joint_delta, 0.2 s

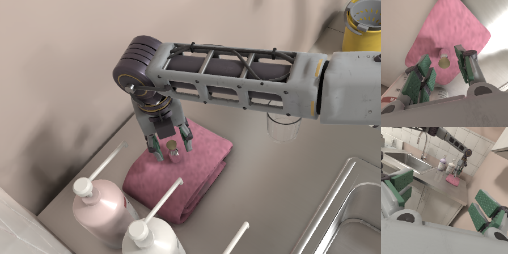R joints 38 33 -25 97 126 -79 111, 535 -58 248, -23 97 -7, 96 24 12, 112. L joints -51 112 36 61 111 -82 129, 549 714 121, -1 -1 -100, -57 -82 1, 50. Torso joints 366. Camera 204 945 770, 43 -36 -83, -78 -61 -14

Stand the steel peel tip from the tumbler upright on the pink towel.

R500500500501500500500500 L540489495520477486513538
